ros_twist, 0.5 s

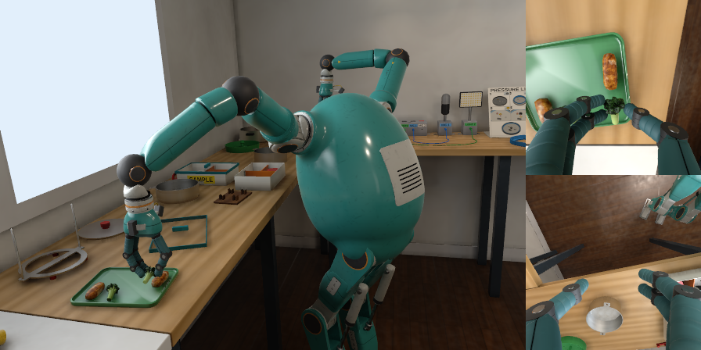R 398 -388 244, 8 3 -100, -34 94 0, 70, tips 0 -44 146, 12 43 147, -12 43 147. L 7 764 62, 0 -1 -100, -90 -44 0, 23, tips 0 23 145, 12 -20 146, -12 -15 146. Base. Camera -839 1177 507, 71 -66 -26, -69 -72 -7

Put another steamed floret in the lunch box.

right_twist: {linear: {x: 0.000, y: 0.000, z: 0.000}, angular: {x: 0.00, y: 0.00, z: 0.00}}
right_gripper: {position: 0.070}
right_thumb: {thumb_x: 0.000, thumb_y: 0.000, thumb_z: 0.000}
right_index: {index_x: 0.000, index_y: 0.000, index_z: 0.000}
right_middle: {middle_x: 0.000, middle_y: 0.000, middle_z: 0.000}
left_twist: {linear: {x: 0.234, y: -0.116, z: 0.039}, angular: {x: -0.07, y: -0.11, z: -0.94}}
left_gripper: {position: 0.008}
left_thumb: {thumb_x: 0.000, thumb_y: 0.000, thumb_z: 0.000}
left_index: {index_x: 0.000, index_y: 0.000, index_z: 0.000}
left_middle: {middle_x: 0.000, middle_y: 0.000, middle_z: 0.000}
cmd_vel: {linear: {x: 0.000, y: 0.000}, angular: {z: 0.000}}
